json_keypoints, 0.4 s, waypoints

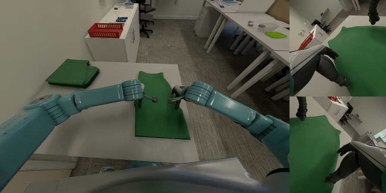R 450 -212 61, 0 0 -100, 99 -15 0, 90, tips 15 -6 124, 21 99 125, 4 99 125. L 480 -16 62, 0 0 -100, -99 15 0, 89, tips 15 5 124, 21 -99 126, 4 -99 125. Base. Head -6 54. Camera 161 -7 521, 58 -6 -81, -10 -100 0
{"right": {"points": [449.6, -211.9, 180.9, 395.1, -203.3, 61.0, 504.0, -219.9, 60.9], "thumb": [14.7, -6.2, 124.1], "index": [21.4, 98.8, 125.1], "middle": [4.0, 98.9, 125.3]}, "left": {"points": [479.9, -15.4, 181.9, 425.4, -7.4, 62.1, 533.7, -23.8, 61.8], "thumb": [14.8, 5.4, 124.5], "index": [21.2, -98.9, 125.6], "middle": [3.8, -99.2, 125.2]}, "base": [0.0, 0.0, 0.000], "head": [-0.100, 0.948]}

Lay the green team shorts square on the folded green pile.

{"right": {"points": [448.5, -210.1, 138.9, 394.2, -201.5, 18.8, 503.1, -218.0, 18.9], "thumb": [14.8, -6.2, 124.1], "index": [20.6, 98.5, 125.1], "middle": [4.0, 98.4, 125.2]}, "left": {"points": [479.6, -9.1, 138.8, 425.3, -1.2, 19.0, 533.2, -17.5, 18.7], "thumb": [14.9, 5.4, 124.5], "index": [21.1, -98.8, 125.7], "middle": [3.8, -98.9, 125.1]}, "base": [0.0, -0.1, 0.000]}
